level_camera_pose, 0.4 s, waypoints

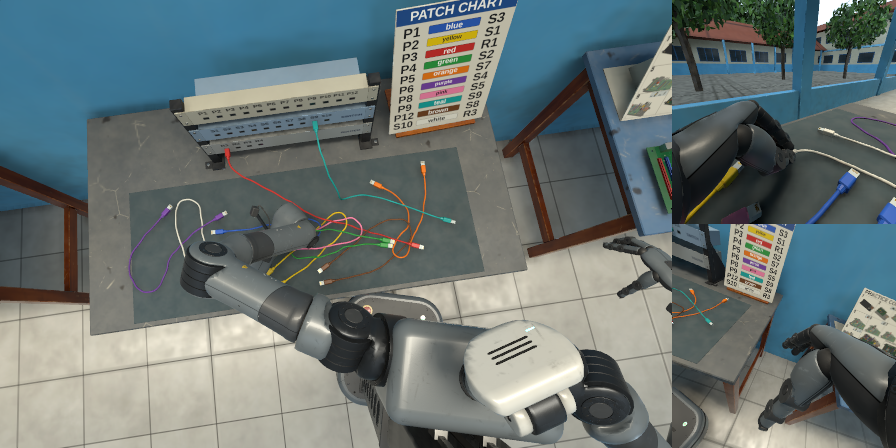R 677 972 101, -30 95 -3, -6 2 100, 96, tips 17 -13 122, 29 106 123, 6 107 125, -18 107 121. L -284 1159 127, -68 72 -13, 12 28 95, 1, tips 19 -37 123, 24 -50 124, 6 -58 125, -14 -43 56. Base. Camera 1196, 0 98 21, 100 0 0
R669743275470595497494502600096t500500500i500500500m500500500r500500500 L429790282432572487512528595001t500500500i500500500m500500500r500500500 B500500500

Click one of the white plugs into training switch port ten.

L429790282432573487512528595000t499491497i500499500m500510494
